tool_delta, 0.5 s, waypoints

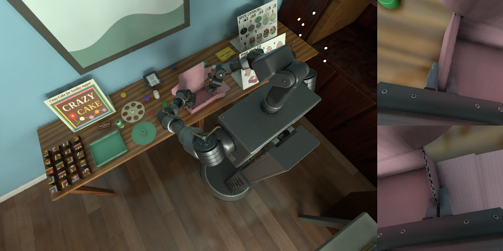R 97 1202 853, -20 93 29, 83 0 56, 3. L -94 1192 709, -23 92 32, 83 1 56, 8. Base. Camera 1219, -5 91 41, 100 6 0

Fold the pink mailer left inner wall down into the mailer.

R495500510500499500502 L500509502501500500496 B500500500
